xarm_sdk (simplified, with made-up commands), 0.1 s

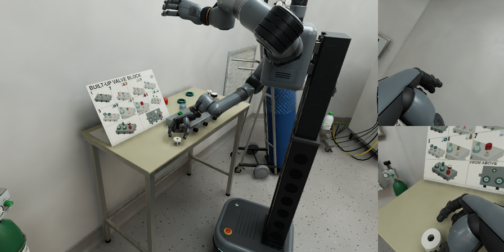R 457 218 888, -12 68 -72, 99 4 -12, 37, tips 17 10 123, 27 83 125, 6 43 74, -13 40 67. L 494 165 1439, 74 -64 -21, -67 -67 -33, 96, tips 17 13 122, 29 -106 123, 6 -107 125, -18 -107 121. Base. Camera 31 1163 1493, 32 -82 -47, -92 -39 5
right.set_servo_cartesian([456.7, 217.7, 888.3, -170.3, -42.9, 85.8])
right.set_gripper_position(329)
right.move_thumb(17.1, 9.5, 123.3)
right.move_index(26.8, 82.8, 124.8)
right.move_middle(5.6, 43.5, 74.4)
right.move_ring(-13.1, 40.2, 66.7)
left.set_servo_cartesian([494.1, 165.2, 1439.4, -123.2, -67.1, -99.6])
left.set_gripper_position(850)
left.move_thumb(16.9, 12.6, 122.0)
left.move_index(29.1, -106.0, 123.5)
left.move_middle(5.6, -106.9, 124.6)
left.move_ring(-18.0, -107.0, 121.0)
base.move(0.0, 0.0, 0.0)

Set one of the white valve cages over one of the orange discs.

right.set_servo_cartesian([455.5, 223.0, 883.7, -170.2, -42.9, 85.7])
right.set_gripper_position(272)
right.move_thumb(17.1, 15.5, 123.3)
right.move_index(26.8, 78.8, 124.8)
right.move_middle(5.6, 43.4, 74.5)
right.move_ring(-13.3, 40.5, 66.2)
left.set_servo_cartesian([494.1, 165.4, 1439.4, -123.2, -67.2, -99.7])
